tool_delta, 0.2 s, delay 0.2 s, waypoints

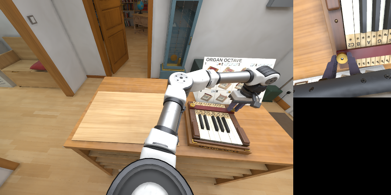R 486 474 374, 0 100 1, -100 0 7, 26. Base. Camera 1460, 0 71 70, 100 0 0

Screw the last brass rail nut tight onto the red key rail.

R500500499500500574474 B499500500
